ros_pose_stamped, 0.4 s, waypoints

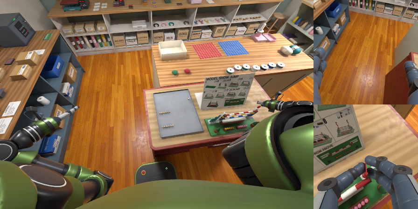R 414 -823 235, 50 -36 -78, -48 -87 10, 0, tips 0 -7 145, 12 7 146, -12 6 146. L 420 398 459, 81 14 -58, 17 -98 0, 126, tips 0 75 145, 12 -74 147, -12 -74 147. Base. Camera 99 -13 954, 51 -8 -86, -16 -99 0
right_pose: {position: {x: 0.4142, y: -0.8232, z: 0.2347}, orientation: {x: 0.919, y: -0.219, z: 0.304, w: 0.125}}
right_gripper: {position: 0.0000}
right_thumb: {thumb_x: 0.0000, thumb_y: -0.0072, thumb_z: 0.1446}
right_index: {index_x: 0.0115, index_y: 0.0072, index_z: 0.1464}
right_middle: {middle_x: -0.0115, middle_y: 0.0058, middle_z: 0.1464}
left_pose: {position: {x: 0.4196, y: 0.3984, z: 0.4587}, orientation: {x: -0.884, y: -0.078, z: -0.459, w: 0.040}}
left_gripper: {position: 0.1261}
left_thumb: {thumb_x: 0.0000, thumb_y: 0.0752, thumb_z: 0.1454}
left_index: {index_x: 0.0115, index_y: -0.0741, index_z: 0.1465}
left_middle: {middle_x: -0.0115, middle_y: -0.0741, middle_z: 0.1465}
base: {forward: 0.0000, left: 0.0000, turn_left: 0.000}

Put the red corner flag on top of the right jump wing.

right_pose: {position: {x: 0.4140, y: -0.8221, z: 0.2334}, orientation: {x: 0.919, y: -0.219, z: 0.304, w: 0.125}}
right_thumb: {thumb_x: 0.0000, thumb_y: 0.0010, thumb_z: 0.1408}
right_index: {index_x: 0.0115, index_y: -0.0016, index_z: 0.1425}
right_middle: {middle_x: -0.0115, middle_y: -0.0028, middle_z: 0.1426}
left_pose: {position: {x: 0.4196, y: 0.3983, z: 0.4587}, orientation: {x: -0.884, y: -0.078, z: -0.459, w: 0.040}}
base: {forward: 0.0001, left: 0.0002, turn_left: 0.000}
